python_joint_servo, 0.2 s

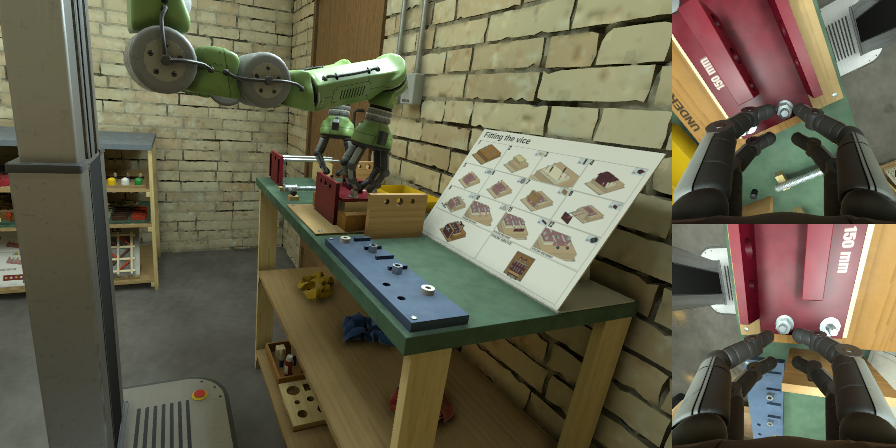R joints -10 -2 76 30 125 146 130, 506 -107 966, -15 4 -99, 99 4 -15, 19, tips 17 -18 146, 18 17 146, -18 17 146, -18 -17 146. L joints -11 -7 76 37 60 -139 39, 509 88 963, -7 -9 -99, -89 46 2, 19, tips 21 18 146, 18 -18 147, -18 -17 146, -18 17 146. Torso joints 773. Base. Camera 91 -975 1153, 37 88 -29, 93 -36 8
right.servo_j([-0.173, -0.038, 1.319, 0.530, 2.182, 2.556, 2.267])
right.gripper.move(0.019)
right.move_thumb(0.017, -0.018, 0.146)
right.move_index(0.018, 0.017, 0.146)
right.move_middle(-0.018, 0.017, 0.146)
right.move_ring(-0.018, -0.017, 0.146)
left.servo_j([-0.192, -0.124, 1.327, 0.646, 1.040, -2.427, 0.680])
left.gripper.move(0.019)
left.move_thumb(0.021, 0.018, 0.146)
left.move_index(0.018, -0.018, 0.147)
left.move_middle(-0.018, -0.017, 0.146)
left.move_ring(-0.018, 0.017, 0.146)
torso.move(0.773)
base.move(0.000, 0.000, 0.000)

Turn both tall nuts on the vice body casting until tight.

right.servo_j([-0.168, -0.072, 1.334, 0.561, 2.248, 2.498, 2.108])
right.gripper.move(0.023)
right.move_thumb(0.019, -0.020, 0.147)
right.move_index(0.018, 0.019, 0.147)
right.move_middle(-0.018, 0.019, 0.146)
right.move_ring(-0.018, -0.019, 0.146)
left.servo_j([-0.193, -0.091, 1.374, 0.527, 1.036, -2.445, 0.891])
left.gripper.move(0.023)
left.move_thumb(0.018, 0.020, 0.146)
left.move_index(0.018, -0.020, 0.147)
left.move_middle(-0.018, -0.020, 0.146)
left.move_ring(-0.018, 0.019, 0.147)
